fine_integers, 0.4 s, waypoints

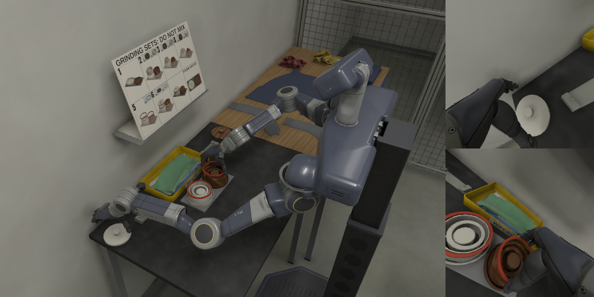R 539 -64 76, 0 0 -100, 100 -1 0, 96, tips 14 -13 122, 20 103 125, 4 103 125, -12 99 121, -28 98 106. L 705 385 68, 0 -1 -100, -100 1 0, 96, tips 15 19 120, 21 -112 122, 4 -113 121, -12 -114 118, -28 -110 98. Base. Camera -92 982 1170, 38 -68 -63, -87 -49 1
53885,-6387,7635,-22279,-22100,26,9600,1438,-1282,12240,2045,10276,12499,376,10300,12533,-1218,9879,12149,-2770,9792,10566,70534,38521,6787,22099,-22245,102,9600,1549,1900,11950,2106,-11162,12172,403,-11344,12141,-1232,-11362,11754,-2821,-11023,9754,0,0,0

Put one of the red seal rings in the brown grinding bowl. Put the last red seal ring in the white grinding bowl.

53793,-6144,7528,-22249,-22102,-4,8601,1403,-362,12471,1991,9894,12600,380,10057,12557,-1220,9655,12132,-2755,9808,10604,70651,38780,6677,22158,-22257,109,9600,1527,1946,11941,2095,-11529,11961,408,-11292,12149,-1226,-11373,11781,-2828,-11040,9836,24,2,-1
